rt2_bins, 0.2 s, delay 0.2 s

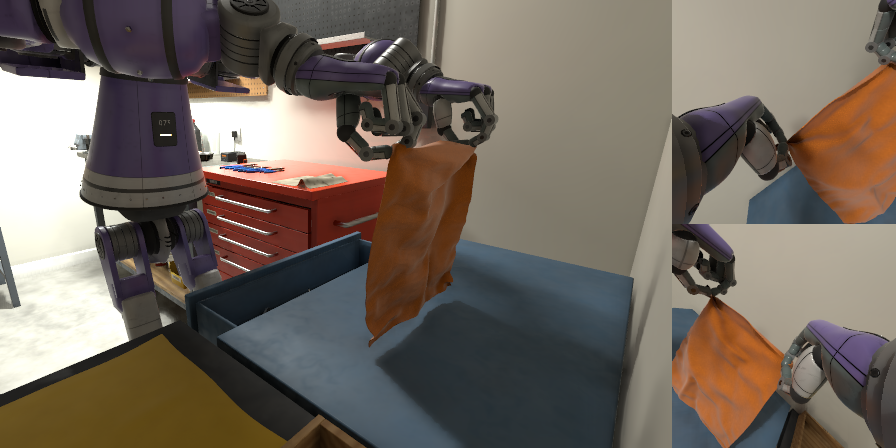R 647 -21 1111, 38 15 -91, 85 32 41, 0, tips 16 41 106, 19 52 107, 7 45 63, -11 43 56. L 664 180 1112, 40 -6 -91, -90 14 -41, 0, tips 17 -39 107, 19 -51 107, 7 -45 63, -10 -43 56. Base. Camera 865 -380 1156, -62 73 -28, 76 65 1

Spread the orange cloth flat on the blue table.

0 146 126 141 130 117 114 255 128 128 128 128 128 128 128 128 128 128 128 128 141 128 141 127 117 132 255 128 128 128 128 128 128 128 128 128 128 128 128 128 128 128
